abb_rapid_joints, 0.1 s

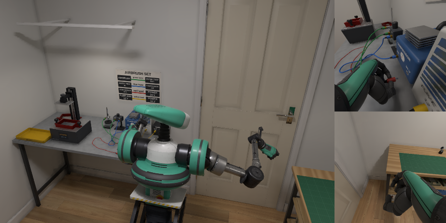R joints 18 68 5 94 25 -86 114, 519 -637 96, 49 -13 -86, -25 -97 0, 14, tips 17 27 106, 17 67 108, 7 44 74, -10 41 66, -22 40 59. L joints 46 15 0 82 -24 -88 94, 662 422 35, 49 3 -87, 6 -100 0, 2, tips 18 -34 107, 18 -56 109, 6 -45 63, -10 -43 56, -22 -42 51. Torso joints 172. Base. Camera -1055 -327 1097, 87 24 -42, 26 -96 0
T_ROB_R: MoveAbsJ [18.5,68.0,5.0,94.3,24.6,-86.2,113.9], vmax, fine, tool0;
T_ROB_R: g_MoveTo 13.9;
T_ROB_R: Set_thumb [17.5,26.6,106.4];
T_ROB_R: Set_index [17.3,67.1,107.6];
T_ROB_R: Set_middle [6.6,44.0,73.9];
T_ROB_R: Set_ring [-9.6,40.6,66.3];
T_ROB_R: Set_little [-21.5,39.5,59.4];
T_ROB_L: MoveAbsJ [45.9,14.6,-0.4,82.1,-24.1,-88.0,93.8], vmax, fine, tool0;
T_ROB_L: g_MoveTo 1.6;
T_ROB_L: Set_thumb [17.8,-33.7,106.8];
T_ROB_L: Set_index [18.4,-56.0,108.8];
T_ROB_L: Set_middle [6.4,-44.6,62.8];
T_ROB_L: Set_ring [-10.0,-43.0,56.1];
T_ROB_L: Set_little [-21.6,-41.6,51.0];
Set_torso [172.0];
Set_base [0.0,0.0,0.0];

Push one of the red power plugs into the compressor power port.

T_ROB_R: MoveAbsJ [18.4,68.0,5.1,94.3,24.6,-86.1,113.9], vmax, fine, tool0;
T_ROB_R: g_MoveTo 13.8;
T_ROB_R: Set_thumb [17.4,26.1,107.0];
T_ROB_R: Set_index [17.2,67.9,108.4];
T_ROB_R: Set_middle [6.6,43.9,73.3];
T_ROB_R: Set_ring [-9.6,40.6,65.8];
T_ROB_R: Set_little [-21.6,39.6,59.2];
T_ROB_L: MoveAbsJ [47.1,14.2,-0.9,79.6,-24.9,-87.1,94.9], vmax, fine, tool0;
T_ROB_L: g_MoveTo 0.0;
T_ROB_L: Set_thumb [18.8,-43.2,101.8];
T_ROB_L: Set_index [20.5,-46.5,102.8];
T_ROB_L: Set_middle [6.4,-44.6,63.2];
T_ROB_L: Set_ring [-10.1,-43.3,56.0];
T_ROB_L: Set_little [-20.9,-41.4,51.2];
Set_base [0.0,-0.1,0.0];
